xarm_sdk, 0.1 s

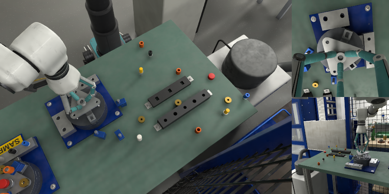R 581 -274 109, -2 0 -100, -82 58 1, 22, tips 0 -17 199, 15 9 199, -16 9 199. Base. Camera 918 -209 742, -36 19 -91, 48 88 -1
arm.set_servo_cartesian([580.8, -273.5, 109.5, 179.3, -0.7, -125.1])
arm.set_gripper_position(109)
arm.move_thumb(0.0, -17.0, 198.9)
arm.move_index(15.2, 9.4, 199.0)
arm.move_middle(-15.5, 8.9, 198.8)
base.move(0.0, 0.0, 0.0)

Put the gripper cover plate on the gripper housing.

arm.set_servo_cartesian([580.9, -273.8, 100.0, 179.3, -0.7, -125.1])
arm.set_gripper_position(39)
arm.move_thumb(0.0, -4.7, 194.9)
arm.move_index(-0.5, -0.9, 192.8)
arm.move_middle(-0.8, 0.5, 193.7)
